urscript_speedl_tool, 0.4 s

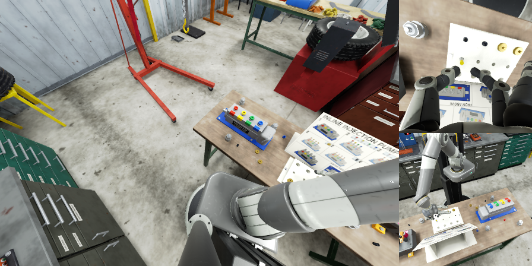R 685 707 64, -7 100 4, -84 -8 53, 22, tips 0 -24 176, 30 124 157, 0 22 178, -30 124 157. Base. Camera 820, 0 87 49, 100 0 0

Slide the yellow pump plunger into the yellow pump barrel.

speedl(in_tool([0.004, -0.014, 0.029, 0.00, 0.00, 0.00]), a=5)
rq_move(217)
set_thumb([0.000, 0.000, 0.000])
set_index([0.000, 0.000, 0.000])
set_middle([0.000, 0.000, 0.000])
set_ring([0.000, 0.000, 0.000])
set_base([0.000, 0.000, 0.000])
